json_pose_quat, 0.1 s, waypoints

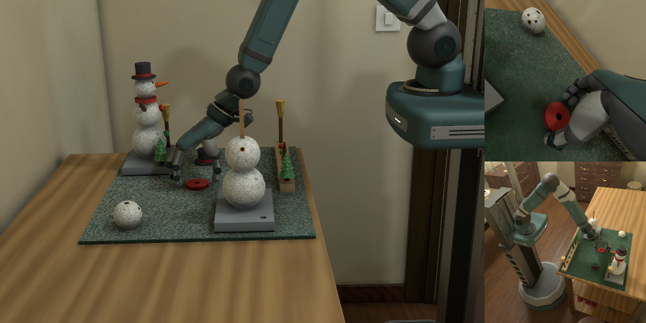R 595 109 29, 0 0 -100, 99 17 0, 65, tips 15 7 125, 21 87 126, 4 87 126. Base. Camera 467 1360 517, 2 -94 -34, -100 -1 -3
{"arm": {"position": [0.595, 0.109, 0.029], "rotation": [0.001, -0.644, -0.765, 0.000], "gripper": 0.065, "thumb": [0.015, 0.007, 0.125], "index": [0.021, 0.087, 0.126], "middle": [0.004, 0.087, 0.126]}, "base": [0.000, 0.000, 0.000]}

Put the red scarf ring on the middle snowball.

{"arm": {"position": [0.595, 0.109, 0.022], "rotation": [-0.003, -0.644, -0.765, 0.000], "gripper": 0.066, "thumb": [0.015, 0.006, 0.124], "middle": [0.004, 0.087, 0.125]}}
